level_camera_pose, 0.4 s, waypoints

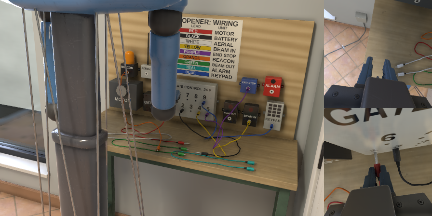R 68 593 1637, 15 91 39, 94 0 -34, 13. L -380 513 1584, 14 92 36, 94 0 -35, 26. Base. Camera 699, 1 34 94, 100 -3 0
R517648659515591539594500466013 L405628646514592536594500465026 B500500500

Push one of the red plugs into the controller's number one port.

R518648660515591539594500466000
